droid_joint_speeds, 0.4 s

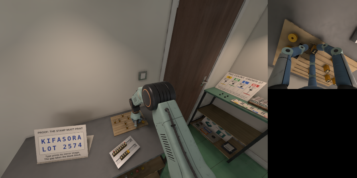R joints 2 42 91 -5 41 -89, 540 -36 37, -1 -7 -100, -2 100 -7, 28, tips 0 -22 147, 19 11 146, -19 11 146. Torso joints 301. Base. Camera 54 178 726, 80 -31 -52, -36 -93 0

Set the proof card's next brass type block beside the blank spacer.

[0.00, 0.00, 0.00, 0.00, 0.00, 0.00, 0.87, 0.000, 0.011, 0.001, -0.010, -0.004, -0.002, 0.010, -0.005, 0.000, 0.000, 0.000, 0.000, 0.000]
